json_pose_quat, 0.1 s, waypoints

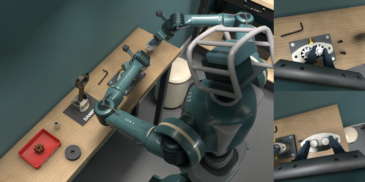R 542 -281 112, 49 6 -87, 11 -99 0, 61. L 526 -72 68, 47 -16 -87, -32 -95 0, 22. Base. Camera -155 707 1320, 37 -46 -81, -74 -67 4
{"right": {"position": [0.542, -0.281, 0.112], "rotation": [0.015, -0.965, -0.055, -0.255], "gripper": 0.061}, "left": {"position": [0.526, -0.072, 0.068], "rotation": [0.043, 0.953, -0.158, 0.254], "gripper": 0.022}, "base": [0.000, 0.000, 0.000]}

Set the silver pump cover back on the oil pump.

{"right": {"position": [0.541, -0.280, 0.113], "rotation": [0.016, -0.964, -0.060, -0.258], "gripper": 0.051}, "left": {"position": [0.523, -0.072, 0.072]}}
